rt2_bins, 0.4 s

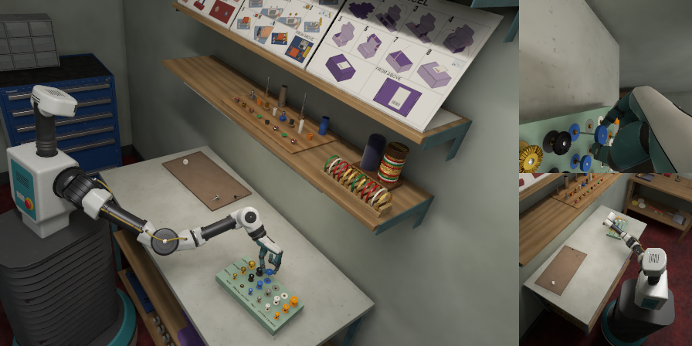R 374 -800 89, -43 -31 -85, 58 -81 0, 13, tips 15 27 124, 15 65 125, 7 45 63, -10 43 56, -22 41 52. Base. Camera -513 -1212 1189, 71 42 -57, 58 -81 13

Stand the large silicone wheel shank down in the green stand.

0 127 129 122 127 126 128 255 128 128 128 128 128 128 128 128 128 128 128 128 128 128 128 128 128 128
